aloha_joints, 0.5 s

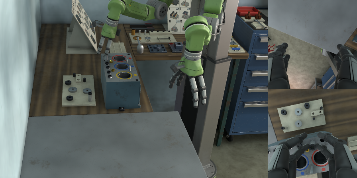R joints -16 -40 79 75 121 131 -91, 439 -144 201, 20 -14 -97, -55 -83 0, 26, tips 18 -21 147, 18 21 146, -18 15 148, -18 -15 148. L joints 40 -8 92 32 66 -155 116, 417 480 292, 0 0 -100, 0 -100 0, 126, tips 18 74 147, 18 -74 147, -18 -74 147, -18 74 147. Torso joints 847. Base. Camera 1255 1392 1017, -47 -72 -51, -85 52 6
[0.699, -0.142, 1.607, 0.552, 1.158, -2.711, 2.030, 1.00, 0.018, 0.074, 0.147, 0.018, -0.074, 0.147, -0.018, -0.074, 0.147, -0.018, 0.074, 0.147, -0.279, -0.706, 1.382, 1.304, 2.117, 2.281, -1.596, 0.20, 0.018, -0.021, 0.147, 0.018, 0.021, 0.146, -0.018, 0.015, 0.148, -0.018, -0.015, 0.148, 0.847, 0.000, 0.000, 0.000]

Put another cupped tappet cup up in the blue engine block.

[0.699, -0.142, 1.607, 0.552, 1.158, -2.711, 2.030, 1.00, 0.018, 0.074, 0.147, 0.018, -0.074, 0.147, -0.018, -0.074, 0.147, -0.018, 0.074, 0.147, -0.279, -0.700, 1.361, 1.308, 2.130, 2.263, -1.582, 0.20, 0.018, -0.021, 0.147, 0.018, 0.021, 0.147, -0.018, 0.005, 0.145, -0.018, -0.006, 0.145, 0.847, 0.000, 0.000, 0.000]
